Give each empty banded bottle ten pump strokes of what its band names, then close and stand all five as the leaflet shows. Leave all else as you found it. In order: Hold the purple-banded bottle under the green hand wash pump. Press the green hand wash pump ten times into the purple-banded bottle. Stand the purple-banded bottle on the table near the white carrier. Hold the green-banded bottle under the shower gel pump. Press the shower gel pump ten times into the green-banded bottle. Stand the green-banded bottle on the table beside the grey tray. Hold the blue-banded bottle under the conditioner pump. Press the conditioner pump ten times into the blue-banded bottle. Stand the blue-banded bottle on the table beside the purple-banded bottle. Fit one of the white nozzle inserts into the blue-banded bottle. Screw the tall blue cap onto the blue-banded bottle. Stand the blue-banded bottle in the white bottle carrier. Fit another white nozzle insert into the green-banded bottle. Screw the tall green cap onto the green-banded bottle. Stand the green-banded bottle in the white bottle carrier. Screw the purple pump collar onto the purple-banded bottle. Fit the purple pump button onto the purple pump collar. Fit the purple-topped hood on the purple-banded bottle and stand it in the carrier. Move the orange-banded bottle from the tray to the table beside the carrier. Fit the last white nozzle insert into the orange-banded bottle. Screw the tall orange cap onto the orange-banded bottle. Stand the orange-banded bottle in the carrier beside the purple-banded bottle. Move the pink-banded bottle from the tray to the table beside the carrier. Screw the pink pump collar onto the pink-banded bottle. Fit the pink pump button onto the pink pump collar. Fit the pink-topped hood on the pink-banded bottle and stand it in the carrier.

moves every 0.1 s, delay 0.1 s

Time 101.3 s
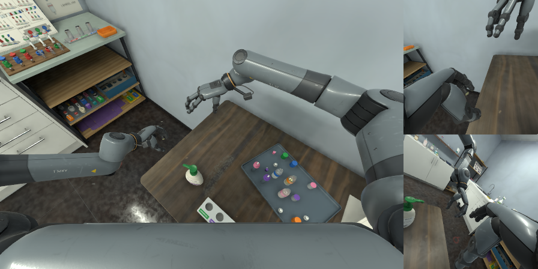C557 R501622357470595494406469484095t517491623i529601625m506603625r487540567e591563300 L459645333544590501500501400044t517483624i526423625m506422625r487460566e376556264 E500557

R535514483494503496500i499489500m500488500
R544517478492504495500i499489500m500488500e527494481
R550520475491504495500i499489500m500488500
R551520475491504495500t500502498i500496500m500495500
R552521474490504494500t500507499i500496500m500495500
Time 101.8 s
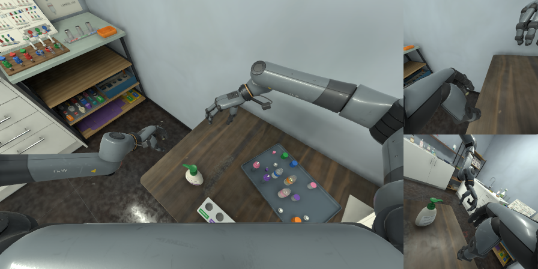C557 R521630347476596485403475494063t517504624i527582625m506584625r487540567e603561291 L459645333544590501499501400044t517483624i526423625m506422625r487460566e376556264 E500557

R552521475490504494500t500510500e520494478
R551521475490505495500t499500500i500498500m500498500e517493480
R551521475491505495500t501515499i499491499m500491498r500500498e515495481
R552521475491504494500t500502500i500500499m500499500r500499500e513496482
R552521475490504494500t500503500i500502500r500500501e510497485
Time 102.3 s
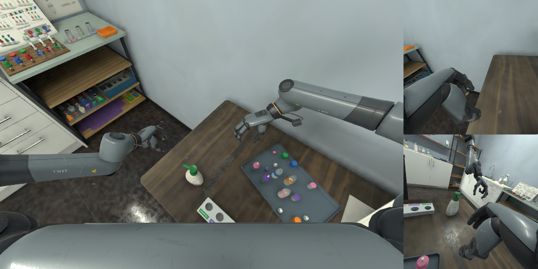C557 R550641332483594469401485507048t517512624i526576625m506577624r487540566e614559278 L459645333544590501500501400044t517483624i526423625m506422625r487460566e376556264 E500557

R552521475490504494500r500500501
R549521476491504495500
R546519478492504495500
R536514483493503496500
R523509489496502497500
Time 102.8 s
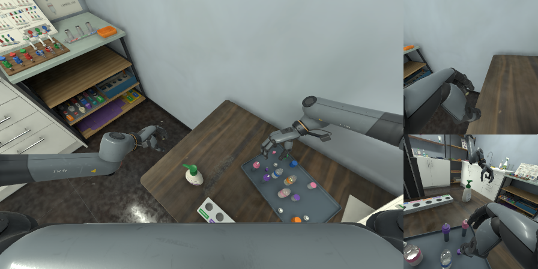C557 R578653317489588455401496516046t517515624i526578625m506578625r487540567e619558270 L459645333544590501500501400044t517483624i526423625m506422625r487460566e376556264 E500557

R511505494498501498500
R504502498
hold
hold
hold
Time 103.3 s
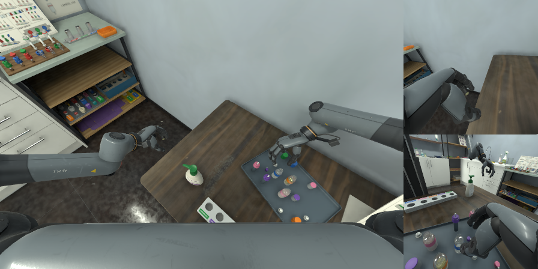C557 R585655314491587451402500519046t517515624i526578625m506578625r487540567e619559268 L459645333544590501500501400044t517483624i526423625m506422625r487460566e376556264 E500557

hold
hold
hold
hold
hold
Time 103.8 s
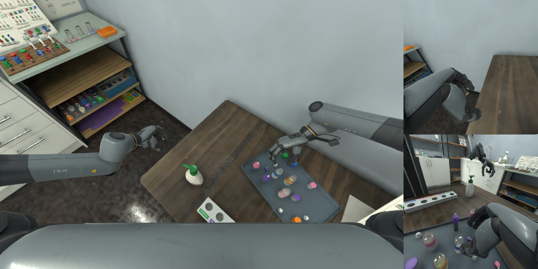C557 R585655314491587451402500518046t517515624i526578625m506578625r487540567e619559269 L459645333544590501500501400044t517483624i526423625m506422625r487460566e376556264 E500557

hold
R501505499t500502500i500499500m500499500
R501511497t500507499i500497500m500497499r500500499
R501518494t500502500i500498500m500498500r500500499
R501523491r500501500e496510504
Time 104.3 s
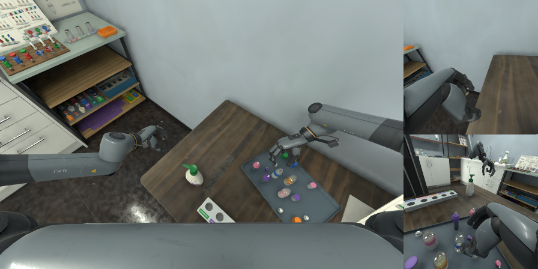C557 R585658313491587451402500518043t517518624i526577625m506577625r487540567e619561269 L459645333544590501500501400044t517483624i526423625m506422625r487460566e376556264 E500557

R500522490r500500501
R498518491t500499500
R499514492
R499510495
hold
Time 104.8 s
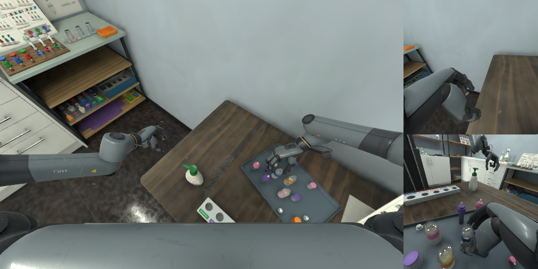C557 R585668308491587451402500518042t517518624i526576625m506576625r487540567e617566269 L459645333544590501500501400044t517483624i526423625m506422625r487460566e376556264 E500557

R500501499
Rt500503500i500497500m500497500
Rt500505500i500495500m500495500
Rt500505500i499495500m500495500
Rt500505500i499495500m500495500
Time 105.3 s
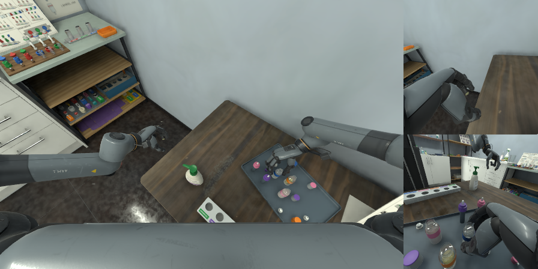C557 R585670308491587451402500518037t517520624i526573625m506573625r487540567e617566269 L459645333544590501500501400044t517483624i526423625m506422625r487460566e376556264 E500557

Rt500505500i499495500m500495500
Rt500504500i499495500m500495500
Rt500505500i499494500m500495500
Rt500500499i500499500m500495500
Rm500497500
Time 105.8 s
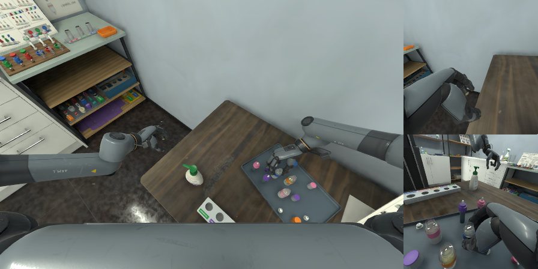C557 R585670308491587451402500518025t517525624i525567625m506566625r487540567e617566269 L459645333544590501500501400044t517483624i526423625m506422625r487460566e376556264 E500557

Rt501509498i500494498m500497498r500500499
Rt501518496i499491497m500494497r500500497
Ri499491498
Rr500500497
Rt502516496r500500497
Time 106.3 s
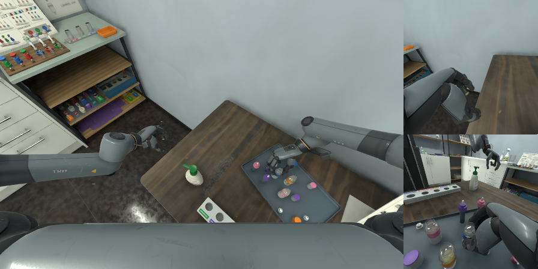C557 R585670308491587451402500518022t516526623i525565625m506564624r487540565e617566269 L459645333544590501500501400044t517483624i526423625m506422625r487460566e376556264 E500557

Rr500500497
Rt502517496i499491497m500493497r500500497
Rr500500497
Rt503517495i499490497
Rt503518495r500501497
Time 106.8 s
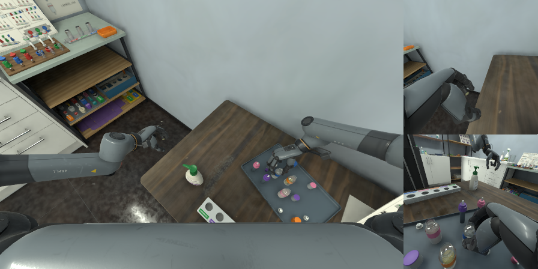C557 R585670308491587451402500518022t516526624i525565625m506564624r487540560e617566269 L459645333544590501500501400044t517483624i526423625m506422625r487460566e376556264 E500557

hold
Rt502519495
Rm500492497r500501499
Ri499489497
Rr500501499
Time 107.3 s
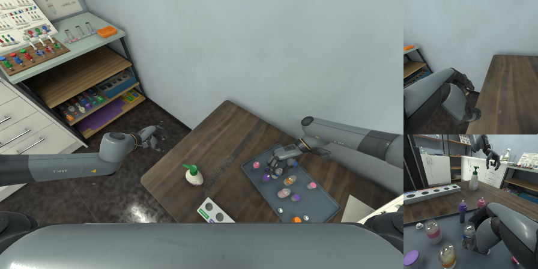C557 R585670308491587451402500518022t517527623i525565625m506564624r487542557e617566269 L459645333544590501500501400044t517483624i526423625m506422625r487460566e376556264 E500557

Rt503520494
Rr500501500
Rt503521494i499488497
Rm500491496
hold
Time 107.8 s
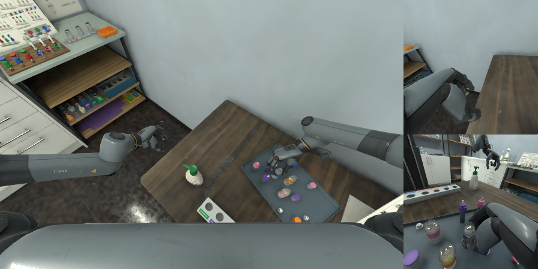C557 R585670308491587451402500518022t517527623i525566625m506564624r486543556e617566269 L459645333544590501500501400044t517483624i526423625m506422625r487460566e376556264 E500557

hold
hold
hold
hold
hold
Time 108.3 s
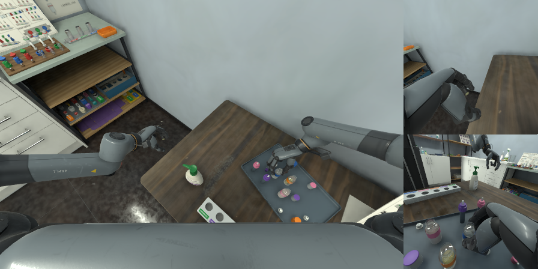C557 R585670308491587451402500518022t517527623i525566625m506564624r486543557e617566269 L459645333544590501500501400044t517483624i526423625m506422625r487460566e376556264 E500557

hold
hold
R500492500
R500483500
R500470499
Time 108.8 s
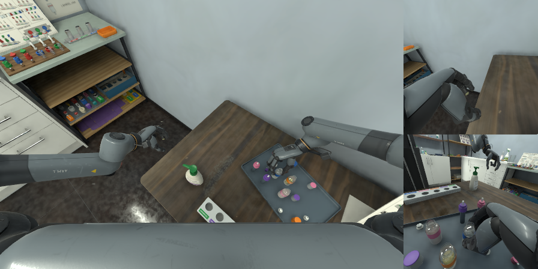C557 R585668308491587451402500518022t517527623i525566625m506564624r486543557e618565269 L459645333544590501500501400044t517483624i526423625m506422625r487460566e376556264 E500557

R500459496
R500461490
R500469482
R500479469
R500486458
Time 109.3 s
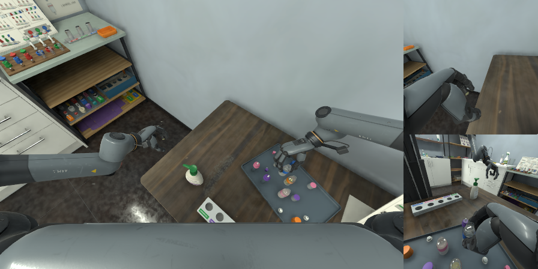C557 R585650303491587452402500518021t517527623i525566625m506564624r486543557e623551260 L459645333544590501499501400044t517483624i526423625m506422625r487460566e376556264 E500557

R500491451
R500494452
R499496464
R499497478
R500499490
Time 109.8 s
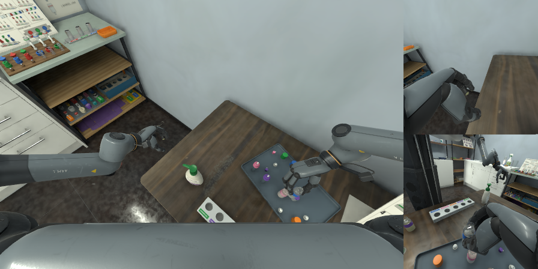C557 R584645281491587452402500518021t517527623i525566625m506564624r486543557e626538247 L459645334544590501499501400044t517483624i526423625m506422625r487460566e376556264 E500557

hold
hold
hold
hold
B500500497
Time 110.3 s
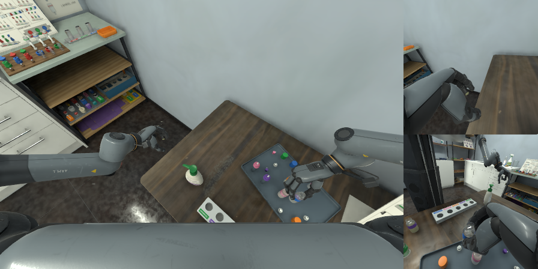C557 R584645278491587451402500518021t517527623i525566625m506564624r486543557e626536246 L459645333544590501500501400044t517483624i526423625m506422625r487460566e376556264 E500557

B500500492
B499500484
B499500477
R501500499 B498500470
L501500500 B498500465
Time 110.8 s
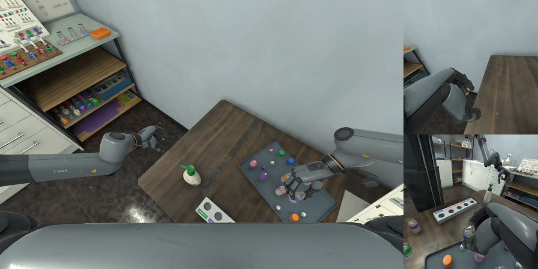C557 R584645278491587451402500518021t517527623i525566625m506564624r486543557e626536246 L459645333544590501500501400044t517483624i526423625m506422625r487460566e376556264 E500557

L501500500 B498500459
B498500453
B497500448
B497500443
B497500438
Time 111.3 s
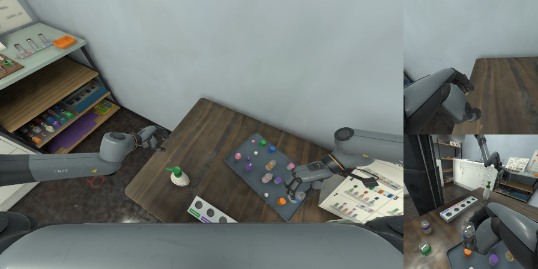C557 R585645277491587451402500518021t517527623i525566625m506564624r486543557e626536245 L459645333544590501500501400044t517483624i526423625m506422625r487460566e376556264 E500557

R501500499i499487496 B496500433
L501500500 B496500430
B496500426
B496500423
B496500420
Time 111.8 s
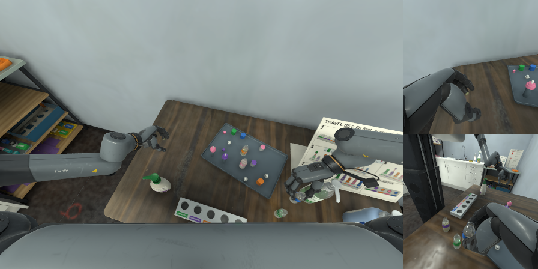C557 R585645277491587451402500518021t517527623i525565625m506564624r486543557e626536246 L459645334544590501499501400044t517483624i526423625m506422625r487460566e376556264 E500557

B495500419
B495500417
B496500416
R500499499 B496500415
B495500415
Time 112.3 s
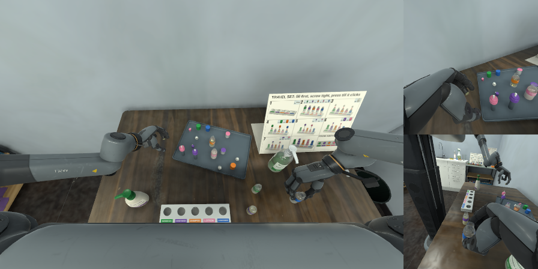C557 R585645277491587451402500518021t517527623i525565625m506564624r486543557e626536246 L459645334544590501499501400044t517483624i526423625m506422625r487460566e376556264 E500557

B495500417
B495500418
B496500421
R499500500 B496500423
B496500425
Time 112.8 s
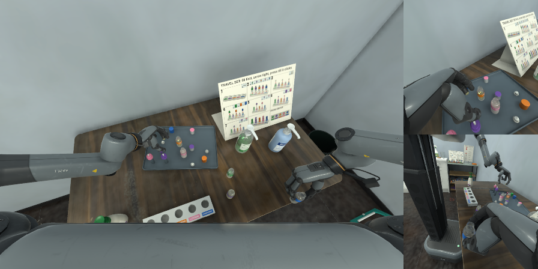C557 R585645277491587451402500518021t517527623i525565625m506564624r486543557e625536246 L459645334544590501499501400044t517483624i526423625m506422625r487460566e376556264 E500557

B496500429
B496500433
B496500438
B497500443
B497500449
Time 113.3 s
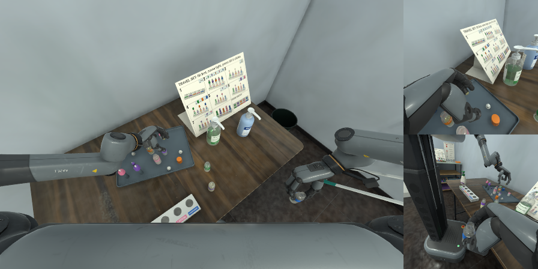C557 R585645277491587451402500518021t517527623i525565625m506564624r486543557e625536246 L459645334544590501499501400044t517483624i526423625m506422625r487460566e376556264 E500557

L499500500 B497500454
B498500459
B498500466
R499500501 B498500473
L499500500 B499500479
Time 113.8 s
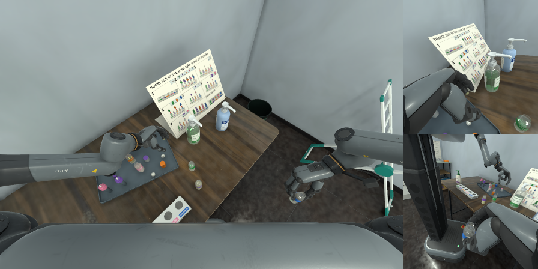C557 R585645277491587451402500518021t517527623i525565625m506564624r486543557e626536246 L459645333544590501499501400044t517483624i526423625m506422625r487460566e376556264 E500557

B499500485
L499500500 B499500492
hold
hold
hold
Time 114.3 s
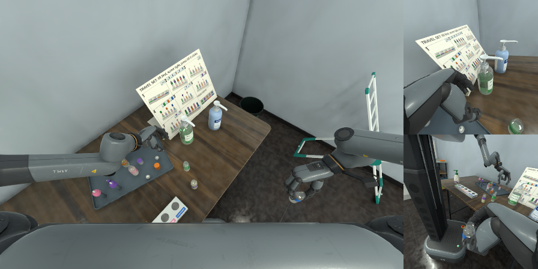C557 R584645278491587451402500518021t517527623i525565625m506564624r486543557e626536246 L459645333544590501500501400044t517483624i526423625m506422625r487460566e376556264 E500557

Lt502499500i500498500 B500500500
Lt524487500i501489500m500492502r500501504
Lt547466489i504462492m500472503r500496526
Lt550446472i505449482m500449494r498461551
Lt525436458i505452474m500440478r492409534
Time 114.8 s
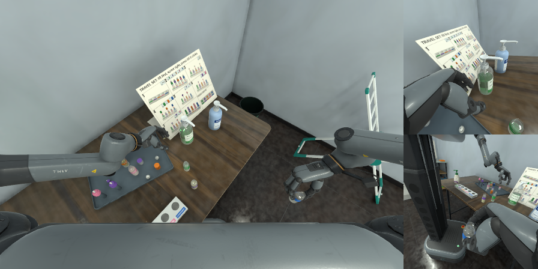C557 R584645278491587451402500518021t517527623i525565625m506564624r486543557e626536246 L459645333544590501500501400045t543471623i528407624m506411628r487461575e376556264 E500557

Lt492444461i503474482m500457476r492406504
Lt482466477i501488489
Lt487487492i500497497
Lt496503503i498516514m500513510r500501500
Lt497518511i495547528m500557521r504538517
